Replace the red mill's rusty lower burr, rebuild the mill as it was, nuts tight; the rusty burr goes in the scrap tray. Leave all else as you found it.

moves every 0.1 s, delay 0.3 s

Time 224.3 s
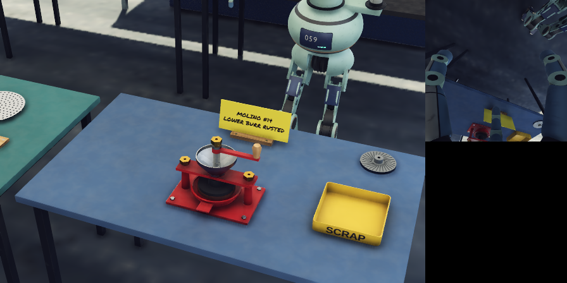C535 R521740844500600499592500460142t500418647i571541647m429541647e594642876

B557503503
B561503503
B565503503
B568503503
B570503503
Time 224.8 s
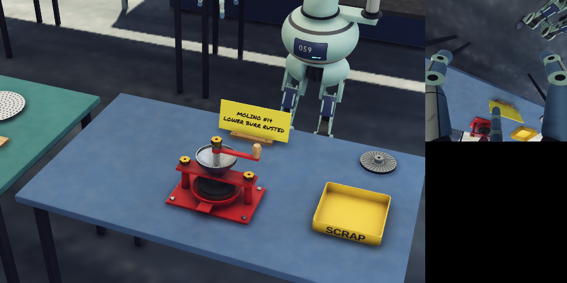C535 R511740817500600500592500461142t500418647i571541647m429541647e585642851

B571503503
B570504503
B571504503
B569504503
B568503503
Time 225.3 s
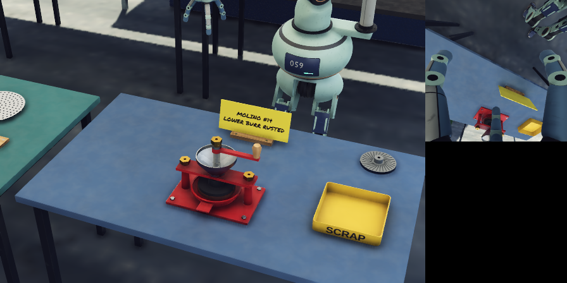C535 R498740781500600500592500462142t500418647i571541647m429541647e572642816

B565503503
B560503503
B556503503
B550502502
B544502502
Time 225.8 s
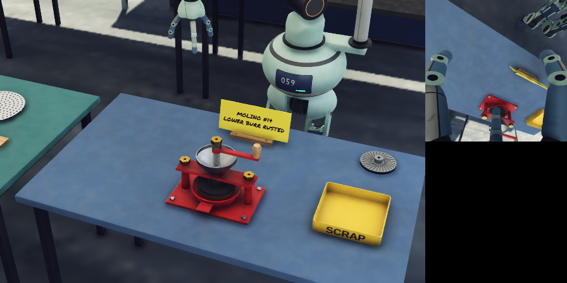C535 R486740744500600500593500463142t500418647i571541647m429541647e559642780

B538502502
B531502502
B524501501
B517501500
B510500500
